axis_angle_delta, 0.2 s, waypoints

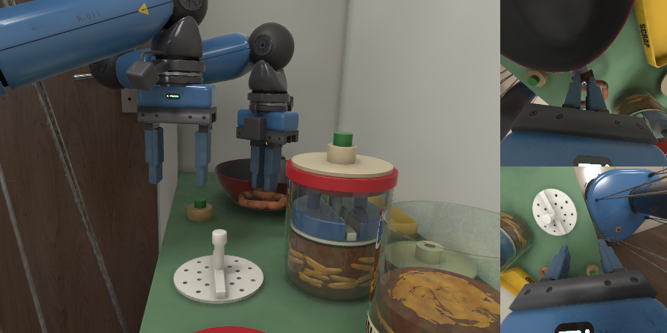R 278 -147 122, 0 0 -100, -94 34 0, 54. L 431 -58 81, 0 0 -100, 63 -78 0, 15. Base. Camera 239 -651 252, 26 94 -23, 96 -26 3

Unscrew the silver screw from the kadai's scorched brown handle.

right position: 0.0 0.0 0.0; rotation: 0.19 0.82 -0.54 0.1
left position: 0.0 0.0 0.0; rotation: 0.00 0.00 -1.00 18.4; gripper: 0.7
base: 0.0 0.0 0.0
